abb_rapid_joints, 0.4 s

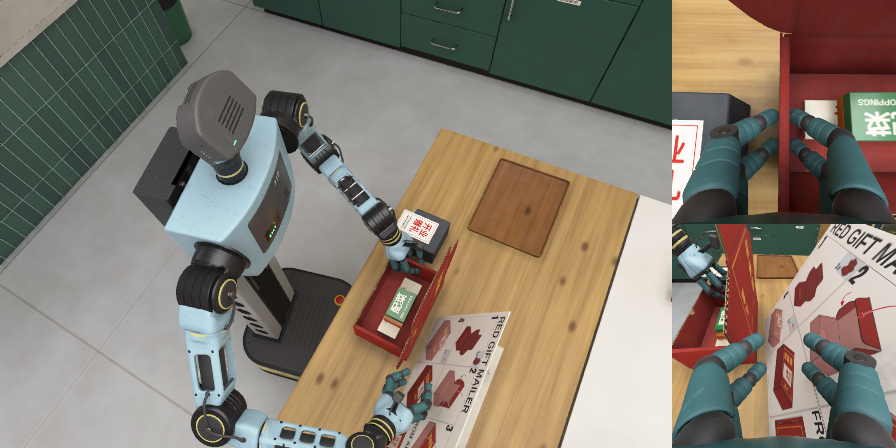R joints 9 51 -10 89 108 -66 11, 504 -257 959, 33 80 -50, 94 -34 7, 40, tips 19 -28 131, 19 28 131, -19 28 131, -19 -28 131. L joints 1 20 -37 115 3 -77 119, 432 90 841, 47 -11 -87, -23 -97 0, 9, tips 19 12 132, 19 -13 131, -19 -13 131, -19 12 132. Torso joints 768. Base. Camera 500 -453 2088, -23 44 -87, 95 28 -11
T_ROB_R: MoveAbsJ [8.9,50.6,-10.4,89.5,107.9,-65.8,10.8], vmax, fine, tool0;
T_ROB_R: g_MoveTo 40.2;
T_ROB_R: Set_thumb [18.6,-28.3,131.3];
T_ROB_R: Set_index [18.6,28.2,131.4];
T_ROB_R: Set_middle [-18.6,28.3,131.4];
T_ROB_R: Set_ring [-18.6,-28.2,131.4];
T_ROB_L: MoveAbsJ [1.1,20.3,-37.2,114.9,3.1,-77.0,119.5], vmax, fine, tool0;
T_ROB_L: g_MoveTo 8.9;
T_ROB_L: Set_thumb [18.9,12.1,131.6];
T_ROB_L: Set_index [18.6,-13.0,131.3];
T_ROB_L: Set_middle [-18.6,-12.6,131.0];
T_ROB_L: Set_ring [-18.6,12.4,131.7];
Set_torso [768.2];
Set_base [0.0,0.0,0.0];

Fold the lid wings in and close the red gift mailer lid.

T_ROB_R: MoveAbsJ [8.7,49.8,-11.4,91.6,106.3,-63.7,12.7], vmax, fine, tool0;
T_ROB_R: g_MoveTo 41.5;
T_ROB_R: Set_thumb [18.6,-29.8,131.3];
T_ROB_R: Set_index [18.6,29.7,131.4];
T_ROB_R: Set_middle [-18.6,29.8,131.4];
T_ROB_R: Set_ring [-18.6,-29.7,131.4];
T_ROB_L: MoveAbsJ [1.2,20.1,-37.5,114.3,2.6,-77.0,119.5], vmax, fine, tool0;
T_ROB_L: g_MoveTo 0.0;
T_ROB_L: Set_thumb [19.0,-4.1,123.9];
T_ROB_L: Set_index [18.6,8.7,120.7];
T_ROB_L: Set_middle [-18.6,8.9,120.6];
T_ROB_L: Set_ring [-18.6,-11.0,119.7];
Set_base [0.0,-0.1,0.0];
